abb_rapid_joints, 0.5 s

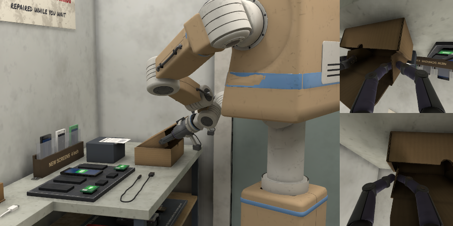R joints 34 38 -59 93 -6 -34 -35, 558 -196 95, 80 29 -52, -38 93 -5, 2, tips 0 -10 146, 0 9 146. L joints 65 -11 -110 74 -35 -79 67, 481 -37 93, 88 -4 -48, -7 98 -21, 0, tips 0 6 146, 0 -9 147. Torso joints 613. Base. Camera -476 1052 398, 64 -75 -14, -76 -65 0
T_ROB_R: MoveAbsJ [34.3,38.0,-58.8,93.5,-5.8,-34.4,-35.1], vmax, fine, tool0;
T_ROB_R: g_MoveTo 2.2;
T_ROB_R: Set_thumb [0.0,-10.2,146.2];
T_ROB_R: Set_index [0.0,8.6,145.5];
T_ROB_L: MoveAbsJ [65.5,-11.0,-110.1,74.1,-35.4,-78.8,67.4], vmax, fine, tool0;
T_ROB_L: g_MoveTo 0.0;
T_ROB_L: Set_thumb [0.0,6.0,145.8];
T_ROB_L: Set_index [0.0,-9.0,147.1];
Set_torso [612.8];
Set_base [0.0,0.0,0.0];

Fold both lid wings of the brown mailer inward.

T_ROB_R: MoveAbsJ [34.3,37.8,-58.9,93.3,-5.8,-34.2,-35.3], vmax, fine, tool0;
T_ROB_R: g_MoveTo 47.7;
T_ROB_R: Set_thumb [0.0,-34.5,145.2];
T_ROB_R: Set_index [0.0,28.2,146.5];
T_ROB_L: MoveAbsJ [65.7,-11.0,-110.5,74.1,-35.1,-78.3,67.4], vmax, fine, tool0;
T_ROB_L: Set_thumb [0.0,-3.1,142.3];
T_ROB_L: Set_index [0.0,10.0,137.1];
